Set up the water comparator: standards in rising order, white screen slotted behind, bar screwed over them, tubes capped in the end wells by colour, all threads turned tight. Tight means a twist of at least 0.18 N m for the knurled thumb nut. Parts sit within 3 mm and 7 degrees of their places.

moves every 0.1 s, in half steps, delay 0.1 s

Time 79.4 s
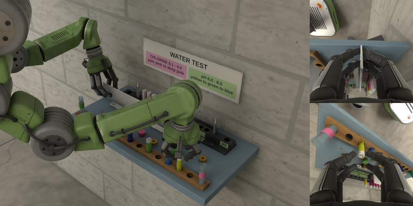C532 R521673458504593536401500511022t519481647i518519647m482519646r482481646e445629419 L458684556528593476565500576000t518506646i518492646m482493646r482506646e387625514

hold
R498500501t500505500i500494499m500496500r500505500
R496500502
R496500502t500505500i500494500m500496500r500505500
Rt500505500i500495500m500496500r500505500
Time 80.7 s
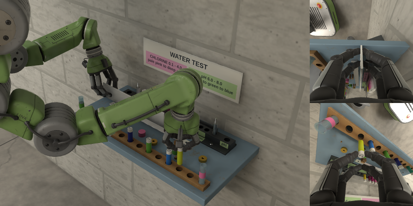C532 R522667464503593536400500508010t519487646i518513647m482507643r482495644e448626421 L458684556528593476565500576000t518506646i518492646m482493646r482506646e387625514

R509492603500486500500
R510490609500484500500
R508490610502484499500
R509488612502486499500
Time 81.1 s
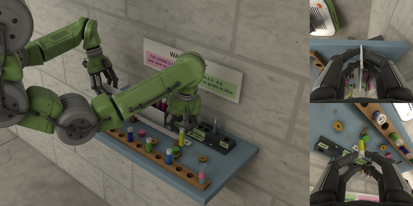C532 R524666486498594535400499497010t519487646i518513647m482507643r482495644e458623430 L458685556528593476565500576000t518506646i518492646m482493646r482506646e387625514

R509490612502486499500
R510488609502486499500
R510490598502486499500
R508492584501488497500
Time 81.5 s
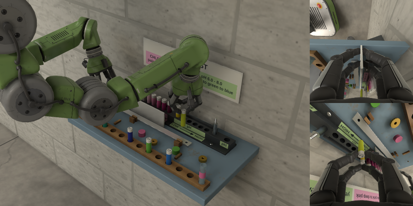C532 R526664509494594535401499487010t519487646i518513647m482507643r482495644e467618442 L458684556528593476565500576000t518506646i518492646m482493646r482506646e387626514

R504502555501492497500
R501508528
R499508507
R497502499502500499500
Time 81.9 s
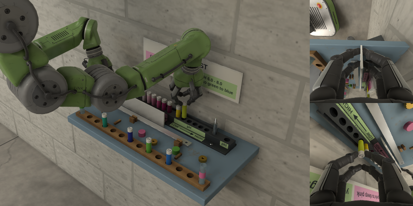C532 R527665517494594535401500483010t519487646i518513647m482507643r482495644e470615447 L458685556528593476565500576000t518506646i518492646m482493646r482506646e387626514

R498500496
hold
hold
R497504499
